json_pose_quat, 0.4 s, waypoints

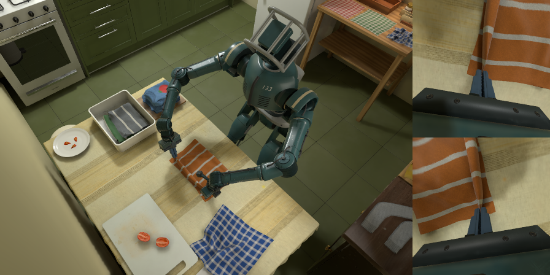R 555 -121 792, 3 32 -95, 100 1 3, 2. L 552 171 792, 3 -19 -98, -100 -1 -3, 3. Base. Camera 972 652 2180, -37 -45 -82, -78 63 1
{"right": {"position": [0.555, -0.121, 0.792], "rotation": [0.106, -0.691, -0.704, -0.126], "gripper": 0.002}, "left": {"position": [0.552, 0.171, 0.792], "rotation": [0.057, 0.706, -0.702, 0.078], "gripper": 0.003}, "base": [0.000, 0.000, 0.000]}

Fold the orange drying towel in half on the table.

{"right": {"gripper": 0.036}, "left": {"gripper": 0.035}}
